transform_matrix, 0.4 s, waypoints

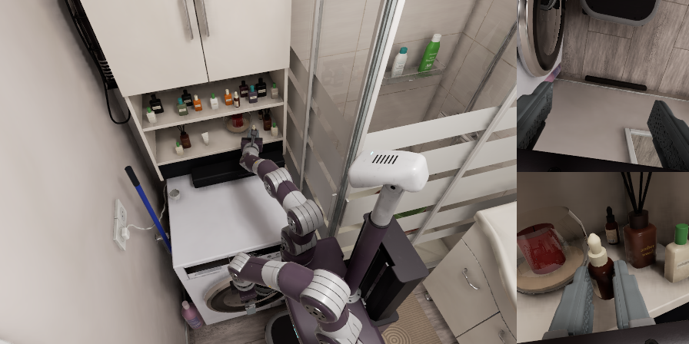R 84 -773 1048, -31 -94 -17, -95 31 0, 23. L 281 -56 1000, 0 0 -100, 0 100 0, 94. Camera 293 330 2062, -13 -64 -76, -97 24 -4
right matrix: -0.051 -0.950 -0.308 0.084 -0.163 0.312 -0.936 -0.773 0.985 0.002 -0.171 1.048; gripper: 0.023
left matrix: -1.000 0.001 0.000 0.281 0.001 1.000 0.002 -0.056 0.000 0.002 -1.000 1.000; gripper: 0.094

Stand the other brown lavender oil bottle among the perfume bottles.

right matrix: -0.035 -0.991 -0.126 0.158 -0.264 0.131 -0.956 -0.723 0.964 0.000 -0.267 1.174; gripper: 0.006
left matrix: -1.000 0.001 0.000 0.281 0.001 1.000 0.001 -0.056 0.000 0.001 -1.000 0.999
